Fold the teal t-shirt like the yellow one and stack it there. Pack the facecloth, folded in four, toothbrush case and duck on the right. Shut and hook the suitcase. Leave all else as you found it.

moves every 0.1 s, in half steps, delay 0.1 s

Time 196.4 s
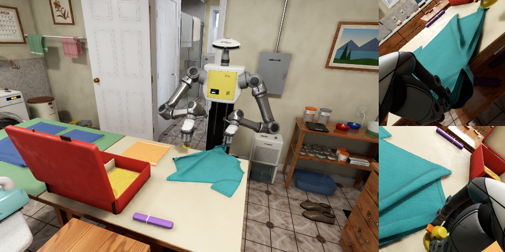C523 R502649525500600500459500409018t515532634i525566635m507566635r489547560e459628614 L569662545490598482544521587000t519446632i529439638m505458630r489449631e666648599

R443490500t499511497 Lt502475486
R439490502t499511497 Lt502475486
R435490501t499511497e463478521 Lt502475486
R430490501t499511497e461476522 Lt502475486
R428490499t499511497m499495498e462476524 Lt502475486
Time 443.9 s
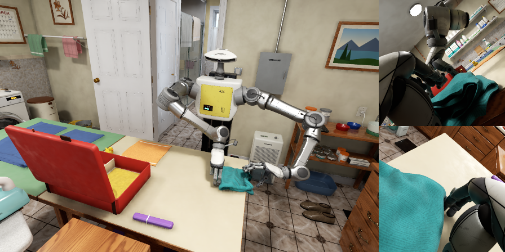C523 R544664461500600500476500403085t510500634i525602636m507602635r489543571e473575513 L589662462426567504566574487103t509510633i525388635m507388635r488387632e683600514

hold
hold
hold
hold
hold
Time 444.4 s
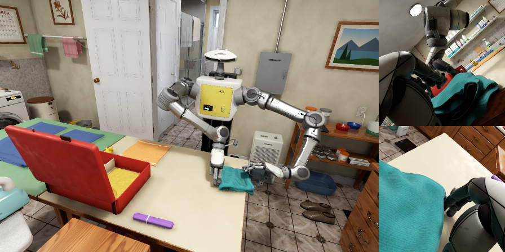C523 R544664461500600500476500403085t510500634i525602636m507602635r489543571e473575513 L589662462426567504566574487103t509510633i525388635m507388635r488387632e683600514

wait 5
R487488506 L499500503499500503500
R474478511 L499504503500500506500
R463468515 L497506503500500506500
R459466516 L497506503500500506500
R453462516e457468517 L495506504501502508500
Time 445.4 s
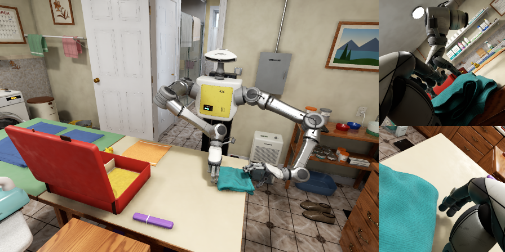C523 R538659464500600500476500403085t510500634i525602636m507602635r489543571e466571515 L589663462423564504563577487103t509510633i525388635m507388635r488387632e682603514

R449462518500498500500e452464521 L493508504501502510500
R443458519500492500500e444460528 L492508503501500510500
R440458523503486501500e438464534 L491506503501500510500
R434456523503484501500e432458542 L489504506501500510500
R432454523500482500500e428458550 L486502507501500508500
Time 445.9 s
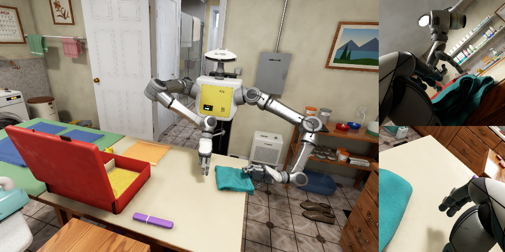C523 R523649468500600500484500401085t510500634i525602636m507602635r489543571e451561523 L587665463417556506555582488103t509510633i525388635m507388635r488387632e680609513

R426454525500482500500e425458558 L477500508500500506500
R425456528502482499500e428466561 L468496507
R422458527502480499500e430466566 L468494507500500500500
R422462527500480500500e432468572 L473492507499500498500
R421466529500482500500e437472575 L485484505499500496500
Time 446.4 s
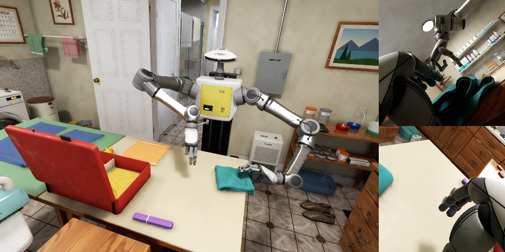C523 R506639473500600500499500400085t510500634i525602636m507602635r489543571e432551540 L581665464416554506553584488103t509510633i525388635m507388635r488387632e678611512

R422472531500482500500e442476577 L493472504499500496500
R422474531500482500500 L497464503501500496500
R424478530502482499500 L495462504500500494500
R426478530502484499500 L494462502498500494500
R429482528500484500500 L492464503498498494500
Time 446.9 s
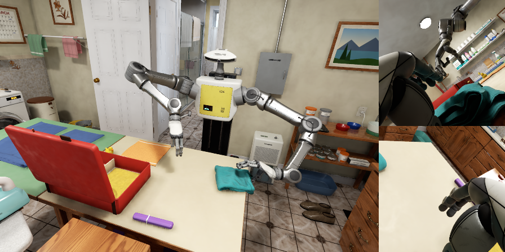C523 R485632481500600500517500401085t510500634i525602636m507602635r489543571e418546560 L579657464419558505557581488103t509510633i525388635m507388635r488387632e681605512

R433486527500486500500 L491472503500498494500
R437486526500486500500e482478557 L489478504500500494500
R441488525500488500500 L486488503498500494500
R447490524500488500500 L482494504498500494500
R453494523502490499500 L480496505499500496500
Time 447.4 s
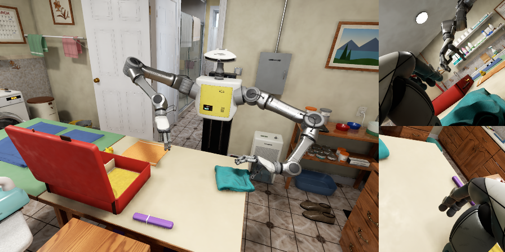C523 R469629487500600499529499404085t510500634i525602636m507602635r489543571e412542576 L576653465422563504562578487103t509510633i525388635m507388635r488387632e682601512

R460496518502492499500 L482496504499500496500
R474496511
R491498505501498502500 L497498503
hold
hold
